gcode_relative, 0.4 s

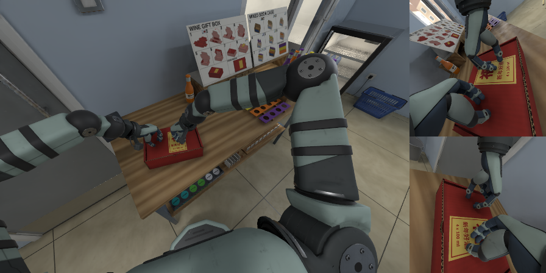R 493 -19 887, -10 -3 -99, 76 64 -10, 12, tips 13 28 104, 18 52 106, 3 53 105, -10 51 102. L 516 83 887, -6 -6 -100, -70 71 0, 20, tips 13 -23 104, 20 -55 105, 5 -56 106, -8 -34 55. Base. Camera 122 -20 1367, 59 -17 -78, -28 -96 0

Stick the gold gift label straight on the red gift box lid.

T1 G91 G1 X-10.6 Y0.4 Z-0.4 A0.0 B0.0 C0.0 S10.9
T1 M100 (middle) 0.0 -1.6 0.8
T2 G91 G1 X0.0 Y0.0 Z0.0 A0.0 B0.0 C0.0 S27.7
